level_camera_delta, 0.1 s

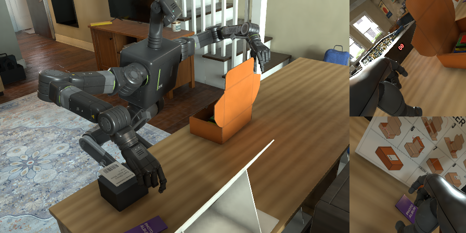R -107 624 730, 3 100 1, 73 -1 -69, 42, tips 15 7 119, 15 86 120, 6 43 74, -10 40 66, -21 39 60. L 369 556 1448, 6 94 -33, -16 34 93, 49, tips 15 -3 125, 15 -90 125, 6 -44 74, -10 -40 66, -22 -39 59. Base. Camera 728, -3 48 88, 100 6 0

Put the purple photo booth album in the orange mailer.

R477523442501523499501t500500500m500500500r500501499l500501499 L500500500500500500499t500500500i500500500m500500500r500500500l500500501 B500500500
